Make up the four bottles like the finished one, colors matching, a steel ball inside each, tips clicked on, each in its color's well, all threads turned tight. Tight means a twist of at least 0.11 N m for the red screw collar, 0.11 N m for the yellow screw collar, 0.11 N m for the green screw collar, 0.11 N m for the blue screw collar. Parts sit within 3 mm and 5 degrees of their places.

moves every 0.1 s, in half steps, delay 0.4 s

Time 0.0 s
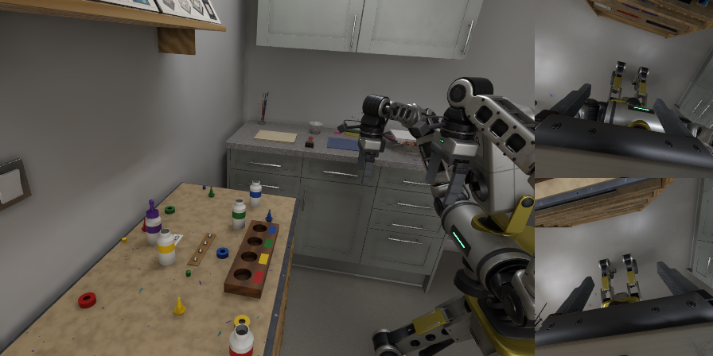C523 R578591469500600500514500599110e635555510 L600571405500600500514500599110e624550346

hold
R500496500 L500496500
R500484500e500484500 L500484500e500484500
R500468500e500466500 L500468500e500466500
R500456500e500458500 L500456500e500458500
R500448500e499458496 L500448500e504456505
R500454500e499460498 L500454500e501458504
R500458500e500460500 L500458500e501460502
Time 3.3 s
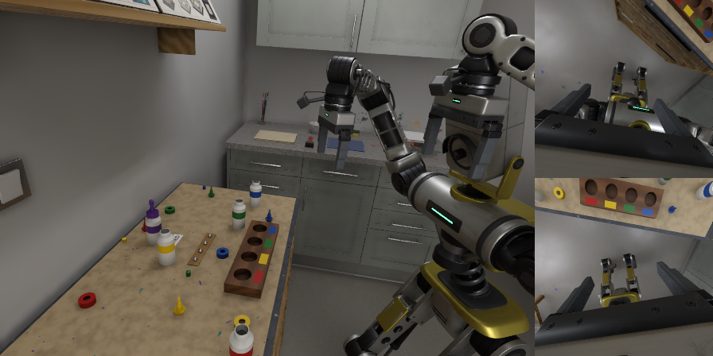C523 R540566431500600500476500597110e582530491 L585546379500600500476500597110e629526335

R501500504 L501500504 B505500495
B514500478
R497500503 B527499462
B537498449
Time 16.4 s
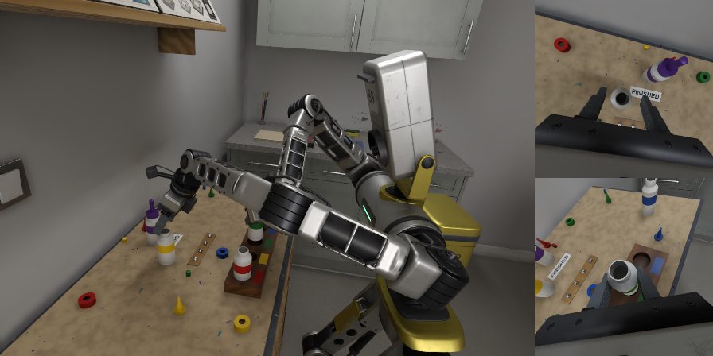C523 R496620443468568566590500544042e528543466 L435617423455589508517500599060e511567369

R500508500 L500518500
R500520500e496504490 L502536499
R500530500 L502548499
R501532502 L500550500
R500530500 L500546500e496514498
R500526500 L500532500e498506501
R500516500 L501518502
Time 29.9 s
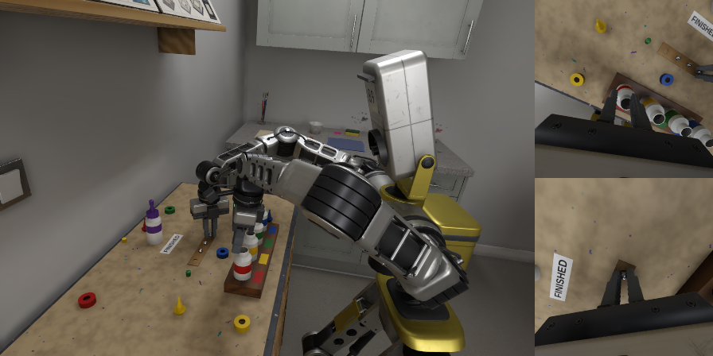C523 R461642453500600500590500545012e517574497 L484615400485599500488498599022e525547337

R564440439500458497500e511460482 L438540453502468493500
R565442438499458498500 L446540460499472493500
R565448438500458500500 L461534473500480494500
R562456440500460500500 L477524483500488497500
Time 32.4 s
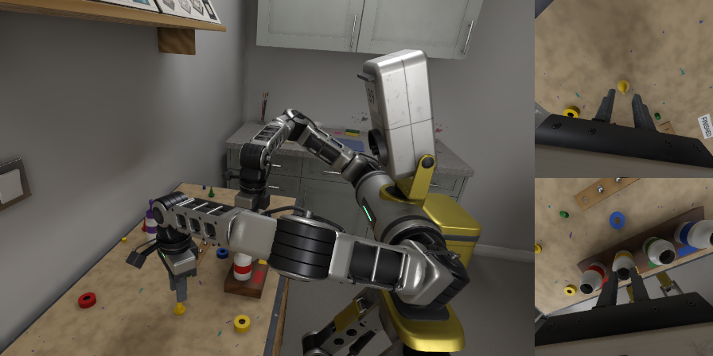C523 R494618423500600500536500593022e521558490 L456632379500600500442500582030e514565337

R488488508500490500500
R472480517500480500500
R454492527500466500500
R441514536500456500500
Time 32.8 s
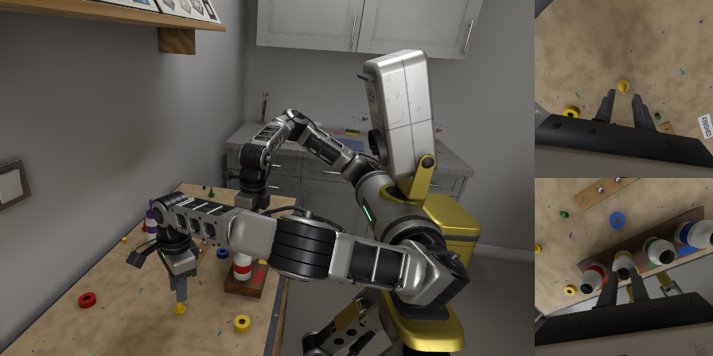C523 R494618423500600500536500593022e521558490 L456632379500600500442500582030e514565337

R435534541500452500500e488532508
R432548541500448500500e487536506
R432554541500446500500
R431556542501448502506
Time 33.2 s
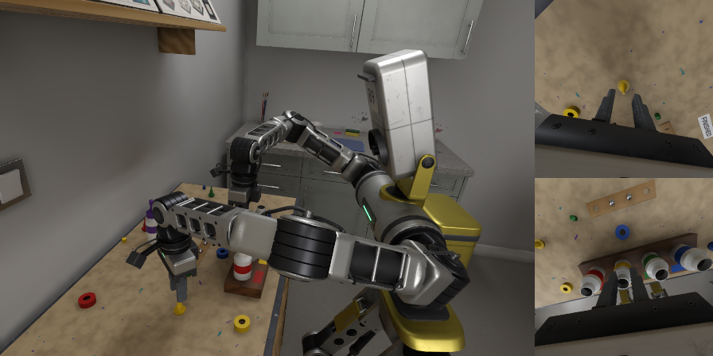C523 R486616428500600500517500599022e520560491 L456632379500600500442500582030e514565337

R435556538501452502500
R444556533501456502500
R460546524498468501500
R476534515498482501500
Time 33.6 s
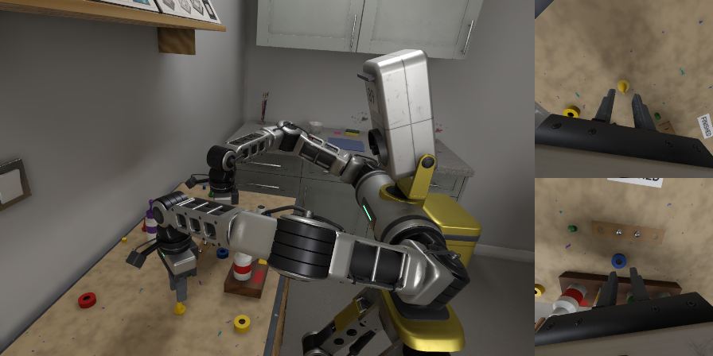C523 R473625436501600500483500599022e517568492 L456632379500600500442500582030e514565337

R488518508501490502500
R496508501
R499502498
hold
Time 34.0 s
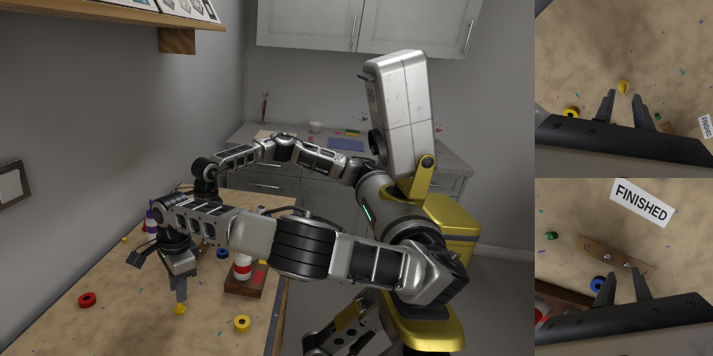C523 R460638443501600500452501588028e514577491 L456632379500600500442500582030e514565337

R500500500
hold
hold
R498510501 L500522500
R496520501 L502542499
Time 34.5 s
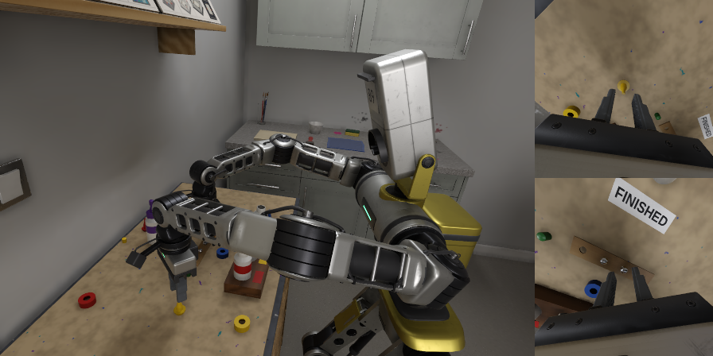C523 R459639444500600501450500586028e514579490 L456632379500600500442500582030e514565337

R497524500 L502548499
R500518500 L500540500
R500510500 L500524500
R500506500500500500481 L500512500500500500479
R500502500
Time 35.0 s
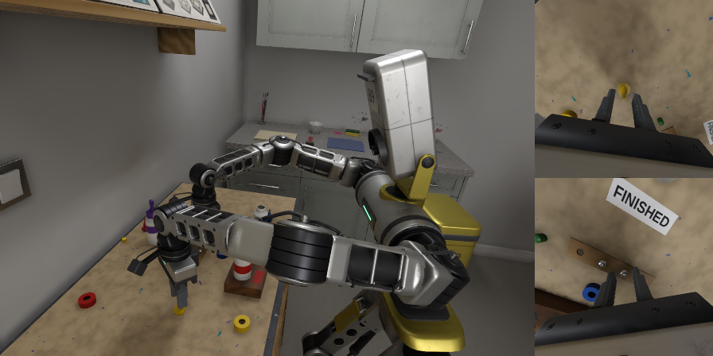C523 R459642444500600500450500586028e513580490 L456638379500600500442500582030e514567337

hold
hold
hold
R500500500500500500496 L500500500500500500496
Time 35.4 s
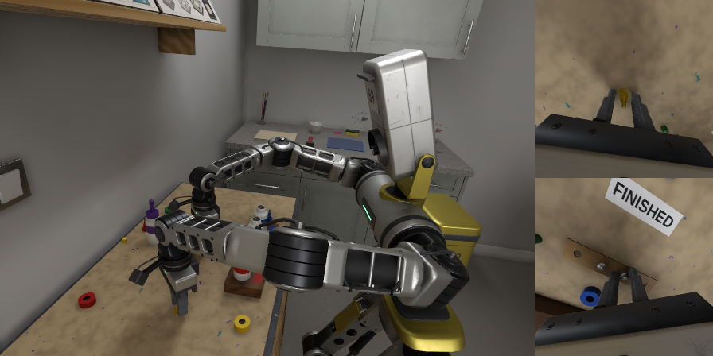C523 R459644444500600501450500586013e513582490 L456642379500600500442500582015e513569337

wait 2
R501496502 L501496502
R508478503500504500500 L507476508500504500500
R519456507500510500500 L514454517500508500500
R540438515500520500500 L530440535500516500500
R559430522500530500500e535448552 L546436553500526500500
R575432528499538498500 L557438565500532500500
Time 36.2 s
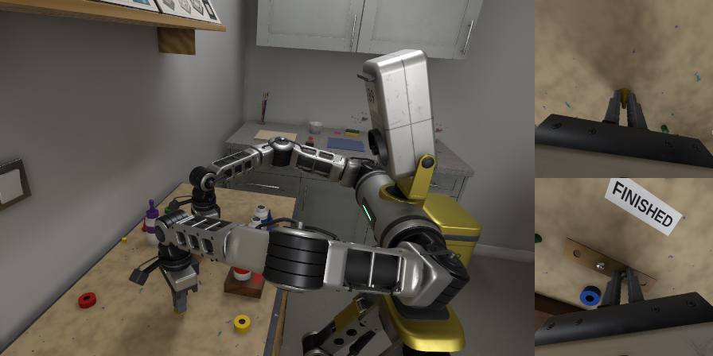C523 R459644444500600501450500586012e513581490 L457642379500600500442500582013e513569337

R582436530499542498500 L559442568500534500500e513460524
R583438531500542500500 L559446571500534500500
R584440533502542499500 L560446572500534500500
R584446533500544497500 L562450571500534500500
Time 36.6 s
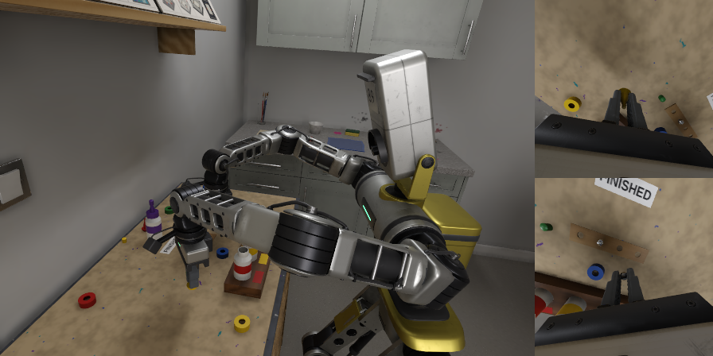C523 R467632447499600500463499593012e518573498 L463630386500600500453500588013e515563338

R580456531499542498500 L563454572499534498500
R564478524499534498500 L563466575499536498500
R546498516500524497500 L560480572502536499500e507484544
R524504509502512499500e516496512 L547498554502526499500
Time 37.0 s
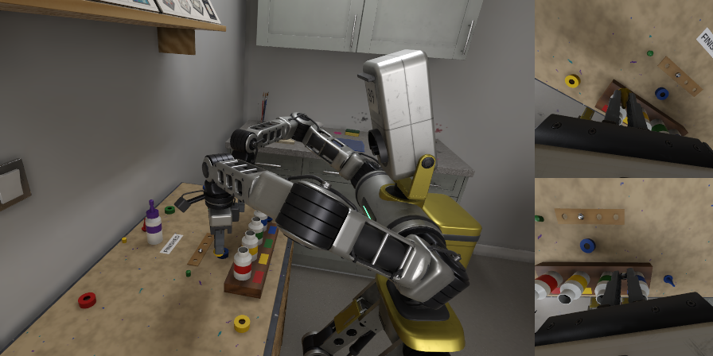C523 R487617455499600500498500600012e529565512 L477616404499600500481500598013e518555343

R511502504500506500500e510494505 L530508535502516499500
L516510518500510500500
L507506508
hold
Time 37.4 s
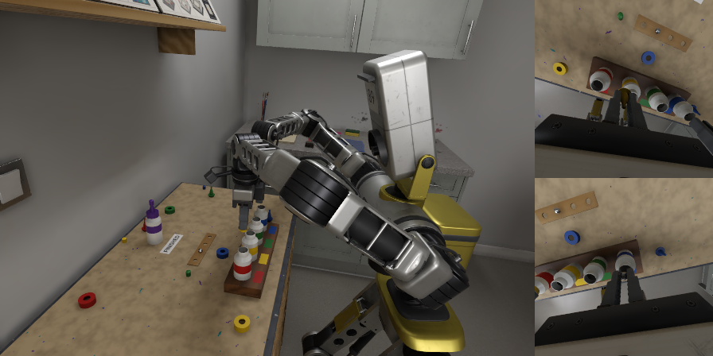C523 R500613460500600500521500598012e538563520 L491610420500600500507500600013e519550352

hold
hold
hold
hold
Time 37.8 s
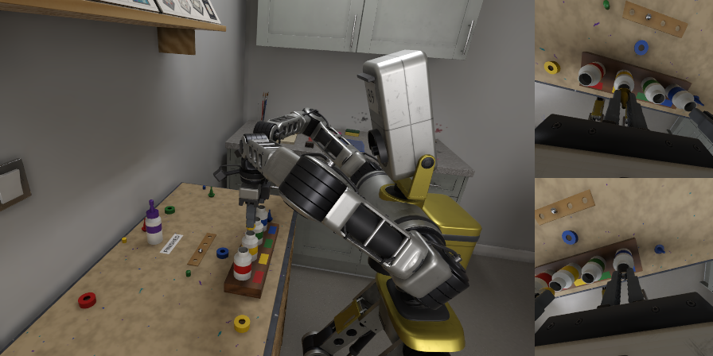C523 R501613460500600500522500597012e539562521 L494612423500600500513500599013e519550356

R500512500 L500510500
R500522500 L500518500
R500522500 L498522501
R500516500 L500520500
R500510500 L500518500
R500506500500500500510 L500514500
